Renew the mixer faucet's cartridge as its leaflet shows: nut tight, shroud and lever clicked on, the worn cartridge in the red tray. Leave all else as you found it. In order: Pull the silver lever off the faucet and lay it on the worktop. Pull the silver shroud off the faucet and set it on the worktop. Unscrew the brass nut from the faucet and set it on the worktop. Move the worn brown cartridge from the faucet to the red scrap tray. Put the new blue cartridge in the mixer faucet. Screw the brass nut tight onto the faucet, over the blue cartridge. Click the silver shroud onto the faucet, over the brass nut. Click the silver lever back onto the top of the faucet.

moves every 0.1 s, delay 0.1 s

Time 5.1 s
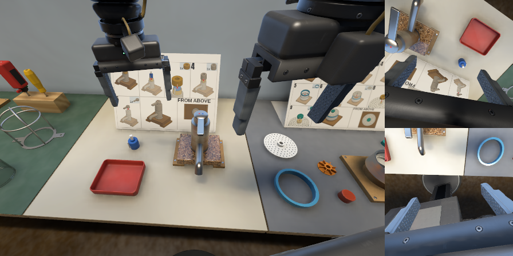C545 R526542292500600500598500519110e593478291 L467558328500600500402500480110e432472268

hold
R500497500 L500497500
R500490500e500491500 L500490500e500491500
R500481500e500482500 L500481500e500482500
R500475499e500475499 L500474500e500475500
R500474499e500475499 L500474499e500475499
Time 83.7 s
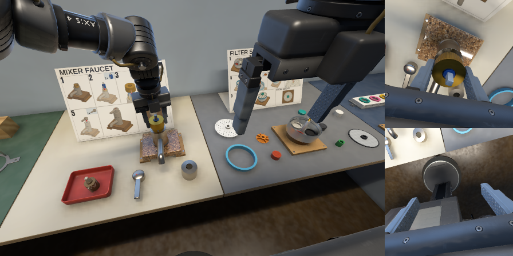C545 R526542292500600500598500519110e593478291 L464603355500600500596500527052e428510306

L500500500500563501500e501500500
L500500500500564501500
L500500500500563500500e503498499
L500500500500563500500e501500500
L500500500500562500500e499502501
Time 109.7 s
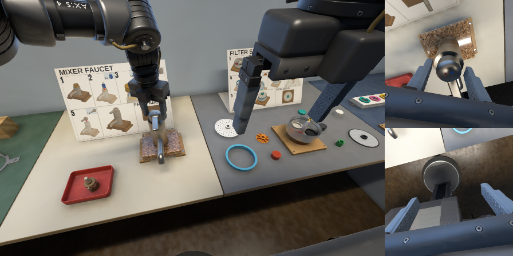C545 R526542292500600500598500519110e593478291 L464592355500600500595500468064e426509305

L501470496
L503464491e505473483
L504460485e506467478
L504457481e506466475
L505458481
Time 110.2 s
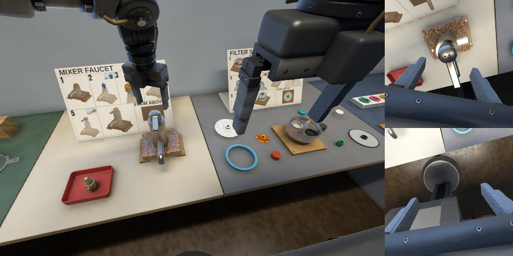C545 R526542292500600500598500519110e593478291 L465578352500600500595500468080e428500299

L504465484
L503474489
L501486494e503488490
Le502493495
hold
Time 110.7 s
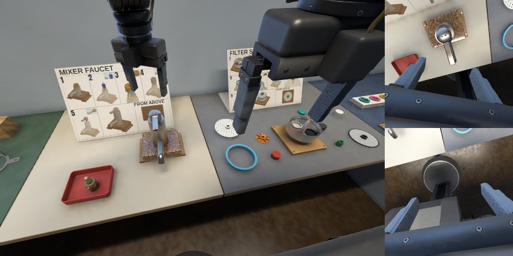C545 R526542292500600500598500519110e593478291 L467563345500600500595500468080e430489291

L500500500
L500500500
hold
hold
hold
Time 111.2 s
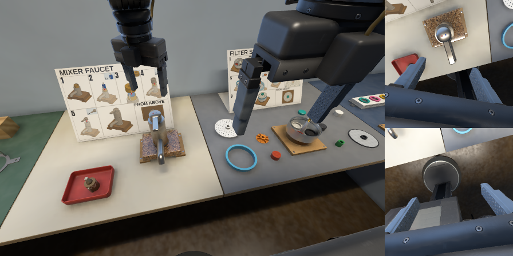C545 R526542292500600500598500520110e593478291 L467563345500600500595500468080e430489291

hold
hold
hold
hold
hold
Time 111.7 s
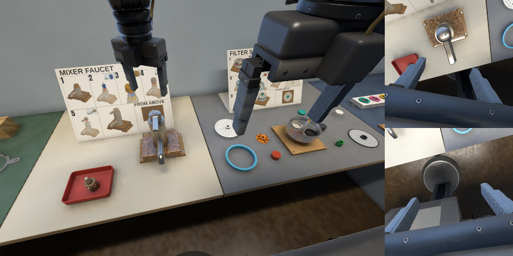C545 R526542292500600500598500519110e593478291 L467563345500600500595500468080e430489291

done
